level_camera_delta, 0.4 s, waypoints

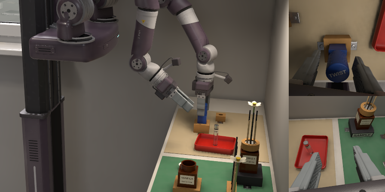R 162 560 1537, 76 62 -21, -14 -17 -98, 60. L 243 657 1757, 0 100 0, -36 0 -93, 60. Base. Camera 1596, 1 33 95, 100 -2 0

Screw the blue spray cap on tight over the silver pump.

R500500500 L499460502500500499500 B500500500
